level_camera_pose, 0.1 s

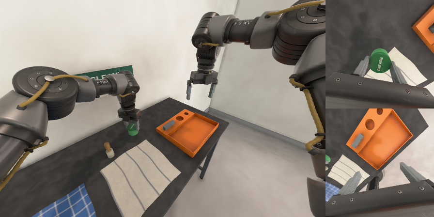R 184 242 491, 0 100 0, 98 0 19, 110. L -175 426 467, 0 100 0, 96 0 -29, 56. Base. Camera 543, 0 54 84, 100 0 0
R546561373500600500598500519110 L456607367500600500596500471056 B500500500

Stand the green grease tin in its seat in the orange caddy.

R546560372500600500598500520110 L456606366500600500596500471046 B469501442
